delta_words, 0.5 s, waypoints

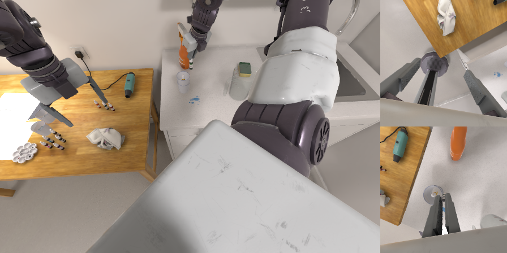R 2 447 632, -21 94 27, 78 0 63, 8. L -310 365 272, 0 100 0, 66 0 75, 104. Camera 626, 0 86 51, 100 0 0

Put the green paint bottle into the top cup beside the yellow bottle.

R left 50 down 4 near 10 tipaway 0 close 8 L left 1 tipaway 0
